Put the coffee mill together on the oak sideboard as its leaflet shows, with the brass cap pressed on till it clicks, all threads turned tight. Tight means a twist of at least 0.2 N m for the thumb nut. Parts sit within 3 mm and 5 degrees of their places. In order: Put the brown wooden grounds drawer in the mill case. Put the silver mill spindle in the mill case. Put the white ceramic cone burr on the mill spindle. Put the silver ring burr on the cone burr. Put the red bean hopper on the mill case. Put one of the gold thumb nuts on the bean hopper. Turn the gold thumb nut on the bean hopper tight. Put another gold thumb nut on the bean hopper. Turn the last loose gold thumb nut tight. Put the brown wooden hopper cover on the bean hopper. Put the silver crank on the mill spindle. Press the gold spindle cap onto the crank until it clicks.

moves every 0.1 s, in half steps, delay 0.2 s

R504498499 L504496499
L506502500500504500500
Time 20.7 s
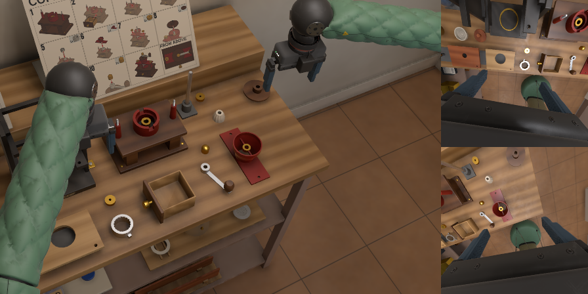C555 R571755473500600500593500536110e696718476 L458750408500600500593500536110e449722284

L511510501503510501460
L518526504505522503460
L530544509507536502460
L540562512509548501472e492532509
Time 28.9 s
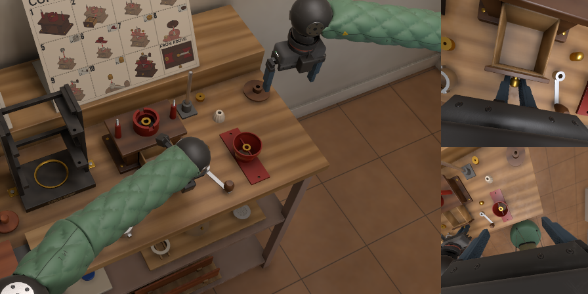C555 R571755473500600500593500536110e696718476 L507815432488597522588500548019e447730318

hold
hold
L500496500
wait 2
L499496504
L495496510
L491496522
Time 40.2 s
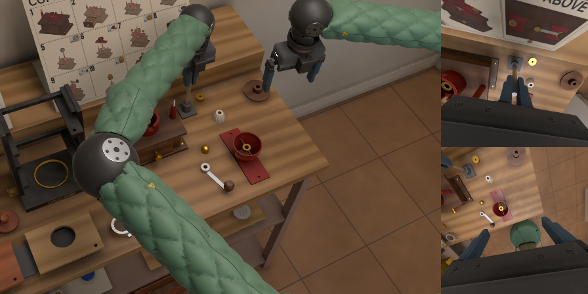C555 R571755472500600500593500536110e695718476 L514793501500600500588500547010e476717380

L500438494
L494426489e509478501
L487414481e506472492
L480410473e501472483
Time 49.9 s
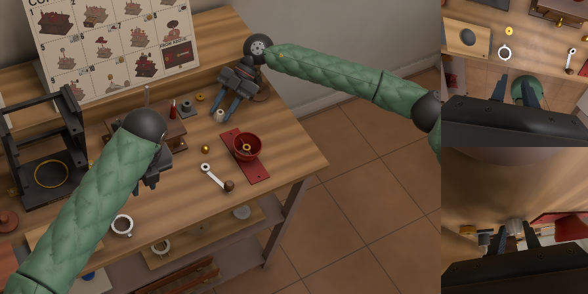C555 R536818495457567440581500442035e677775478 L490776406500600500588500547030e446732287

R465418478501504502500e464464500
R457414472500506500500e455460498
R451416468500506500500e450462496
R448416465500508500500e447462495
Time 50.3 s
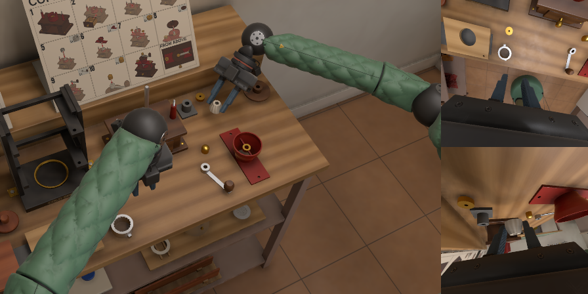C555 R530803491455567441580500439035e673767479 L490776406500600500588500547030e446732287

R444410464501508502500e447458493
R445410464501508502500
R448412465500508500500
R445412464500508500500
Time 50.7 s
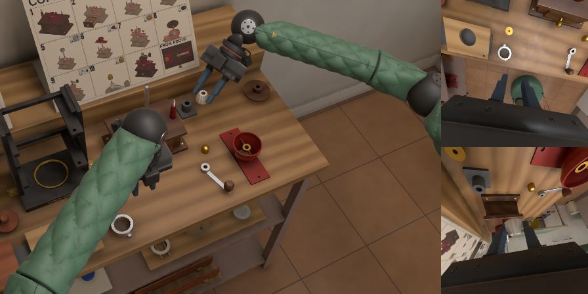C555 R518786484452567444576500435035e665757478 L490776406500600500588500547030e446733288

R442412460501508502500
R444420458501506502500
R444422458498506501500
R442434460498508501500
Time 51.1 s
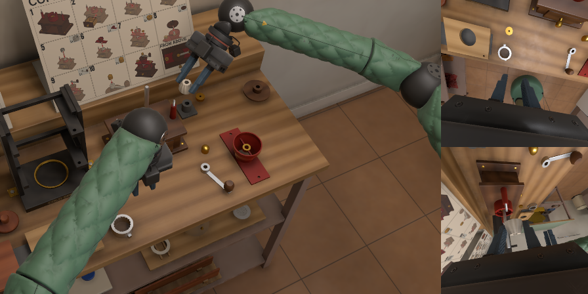C555 R508771478449567446573500432035e658750477 L490776406500600500588500547030e446733288

R444448466501510502500
R447468474501512502500e446478478
R449486481500514500500
R462502488500512500500
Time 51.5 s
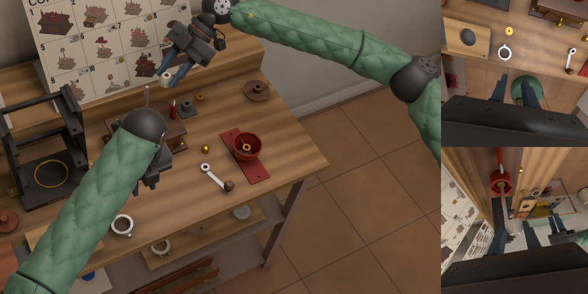C555 R493757470446567449568500427035e646740472 L490776406500600500588500547030e446732288

R475510496
R492504501501504502500
R500498500
L504496499
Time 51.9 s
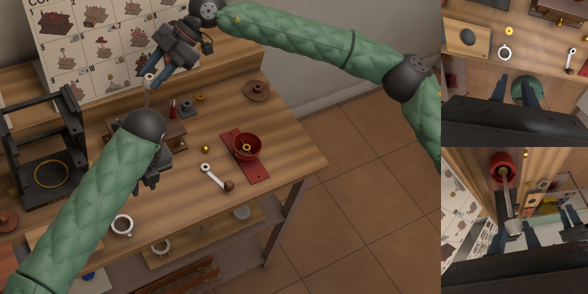C555 R486758468443567453564500423035e642739470 L490776406500600500588500547030e446732288

hold
hold
hold
R501502497
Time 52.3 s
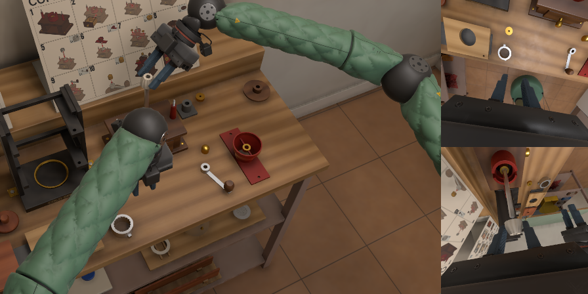C555 R486758468442567453563500422035e642739470 L490776406500600500588500547030e446732288

R501506497497502499500
R501510497
R503512497
R503510497
R504506499
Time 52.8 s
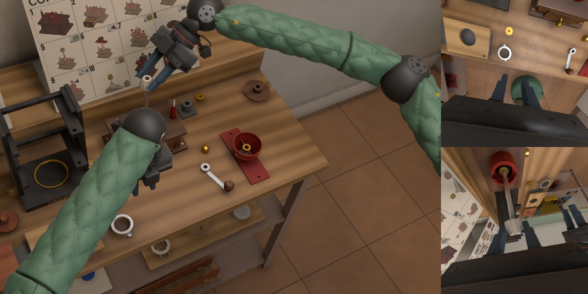C555 R485760468442567453562499422035e641741470 L490776406500600500588500547030e446732288

hold
hold
hold
R504514499
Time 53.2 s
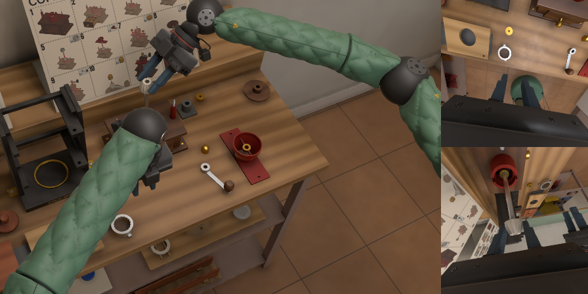C555 R485762468442567453562499422035e642742471 L490776406500600500588500547030e446732288

R504532499
R504554499
R502564499
R501568497
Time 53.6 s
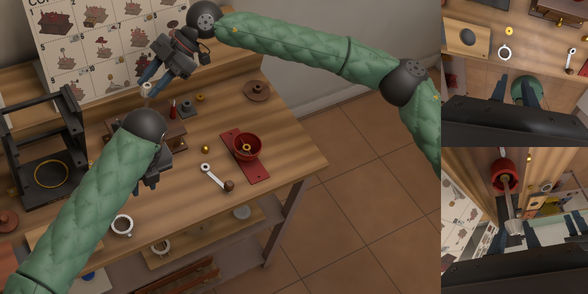C555 R485769468442567453562499422035e642745471 L490776406500600500588500547030e446732288

R503566497
R503566497
R504564499
R504548499
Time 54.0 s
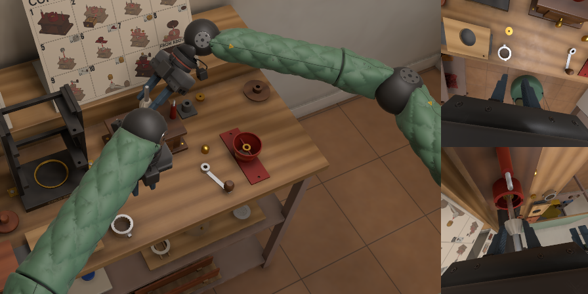C555 R485783468442566453562499422035e643754472 L490776406500600500588500547030e446732288

R504530499
hold
hold
R502496499
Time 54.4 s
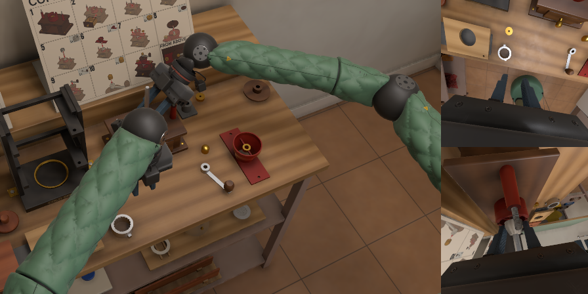C555 R485791468442566453562499422035e643758472 L490776406500600500588500547030e446732288

hold
hold
R503494497500500500511
hold
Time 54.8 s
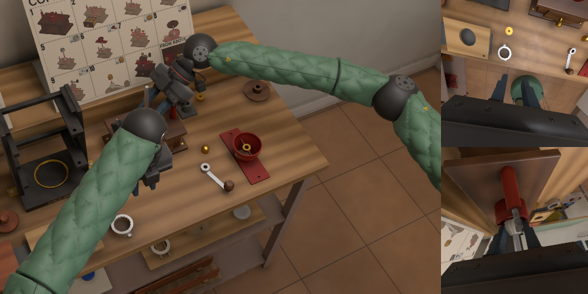C555 R485791468442567453562499422035e643758471 L490776406500600500588500547030e446732288

R504496499
hold
hold
hold
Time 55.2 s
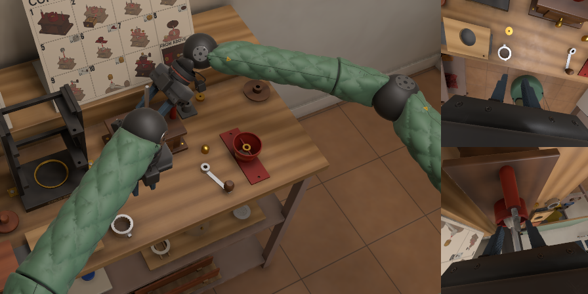C555 R486791468442567453562499422046e643758471 L490776406500600500588500547030e446732288

hold
hold
R508488504501500502500 L499490490
R516480509e496494499 L494480477
R531470511 L487466460
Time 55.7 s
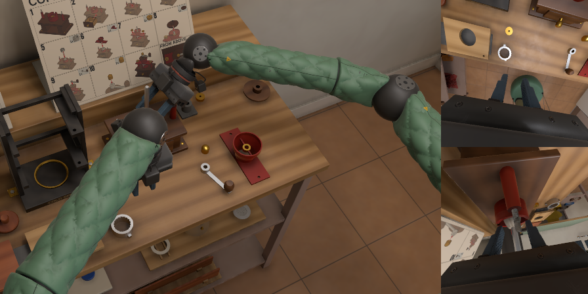C555 R486791468442567453562499422046e643758472 L490776406500600500588500547030e446732287

R543464509501500502526 L480456446
R559466493 L474444431501500502500
R566468476 L469436420
R562476447500496500500 L470438424
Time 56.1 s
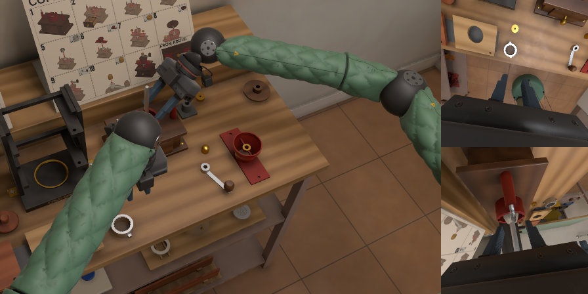C555 R492786470441566453562500422058e652755475 L486769397500600500588500547030e447737277

R546486423500494500500 L476448436
R523496406500492500500 L482462453
R500502399502492499500 L487474468
R481508405e459498491 L496486487
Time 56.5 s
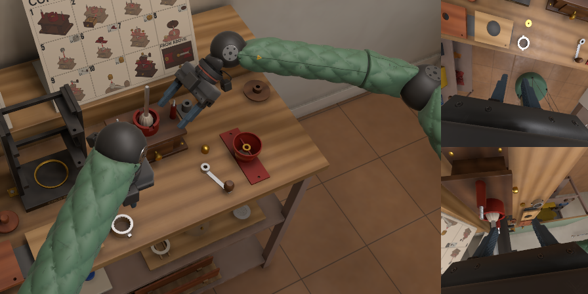C555 R502782460442566453563500423072e661753477 L480759384500600501588500547030e449742268

R468516405499496498500e449502486
R462524412e439510483 L504496499
R457534409500498500500e434514480
R453542412e430518475
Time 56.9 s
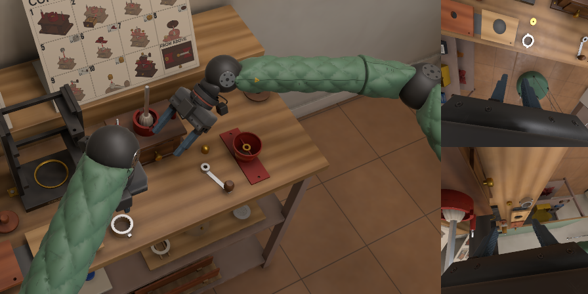C555 R499784440444567451566500425072e656751476 L478756380500600500588500547030e449744265

R452548413e430524473
R450552415e427528470 Le499498503
R452554419e428530467
R457544430e437528469
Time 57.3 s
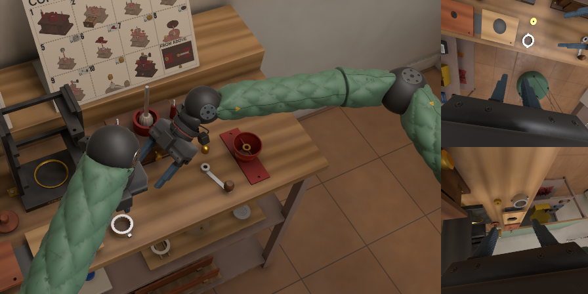C555 R487795420445567450567500426072e640754470 L478756380499600500588500547030e449745266

R466542438e444530471
R475526456e454520476
R486518471
R495506485
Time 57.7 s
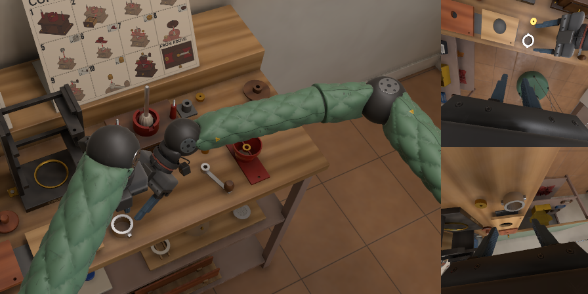C555 R478804407445567450567500426072e631757466 L478756380499600500588501547030e449743266

hold
hold
R502496499
hold
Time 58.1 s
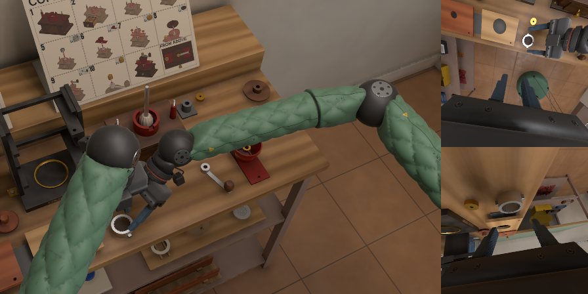C555 R476807404445567450567500426072e629757465 L478756380499600500588501547030e449744266

hold
hold
hold
R504502499
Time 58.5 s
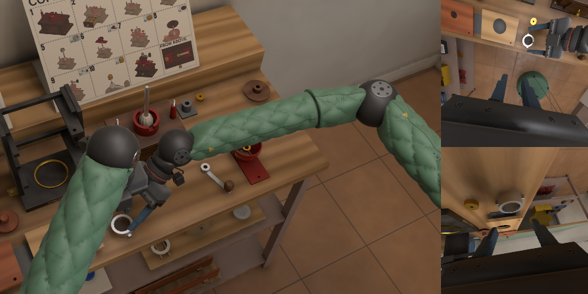C555 R476807404445567450567500426072e628757465 L478756380499600500588500547030e449744266

R502512499
R501526497
R501536497
R501540497
R501534497
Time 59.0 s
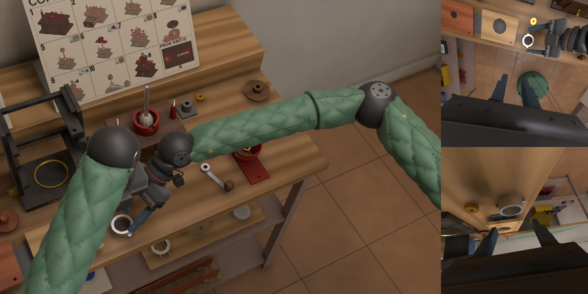C555 R476810403445567450567500426072e628759465 L478756380499600500588501547030e449744266

R501522497
R501510497
R504502499
R504498499
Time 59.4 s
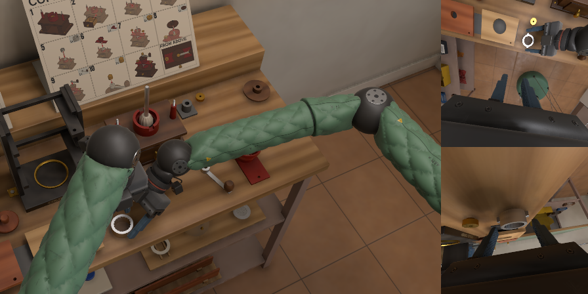C555 R476818403445567450567500426072e628764464 L478756380499600500588501547030e449744266

hold
R502496499500500500471
hold
hold
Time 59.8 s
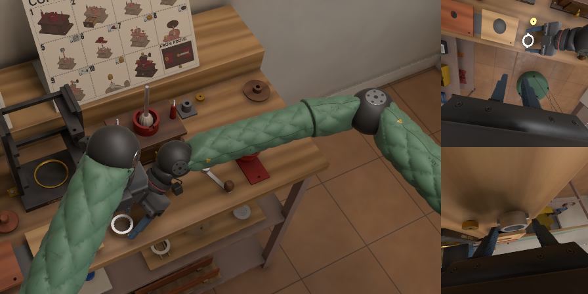C555 R476818403445567450567500426072e628764464 L478756380499600500588500547030e449744266

hold
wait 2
R501486497
R502476499
R504456507
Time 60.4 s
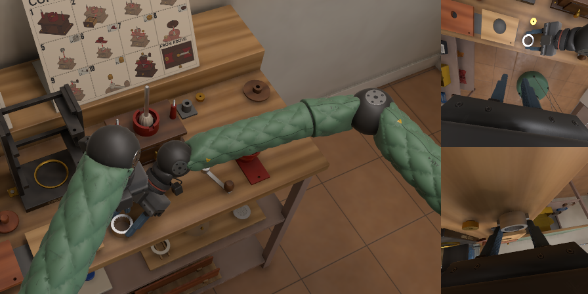C555 R476818403445567450567500426053e628764464 L478756380499600500588500547030e449744266

R508438516
R510424530
R511416545
R514410561
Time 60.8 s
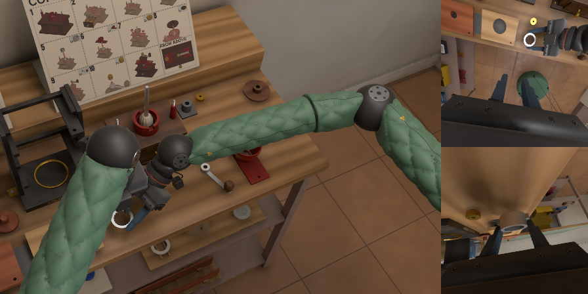C555 R476809405445567450567500426053e630759465 L478756380499600500588500547030e449744266

R516412566e516472509
R517412568
R516414566
R515420564500502500500
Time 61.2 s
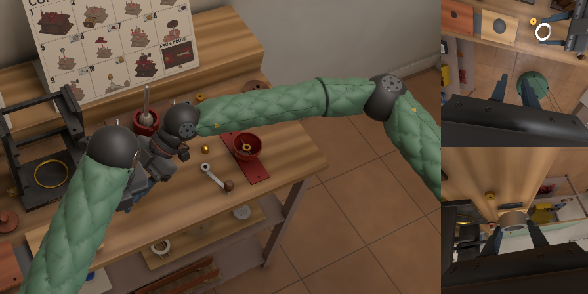C555 R479792418445567450567500426053e635751468 L478756380499600500588501547030e449744266

R514418567500504500500
R515420571501508502500
R514418573501512502500
R515422575500514500500
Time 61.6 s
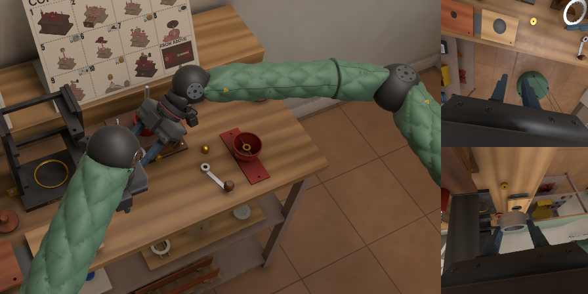C555 R482775432444567451566500424053e640744470 L478756380499600500588500547030e449744266

R513426576500516500500
R512430580500518500500
R512438585500518500500
R508456580501514502500e495484497
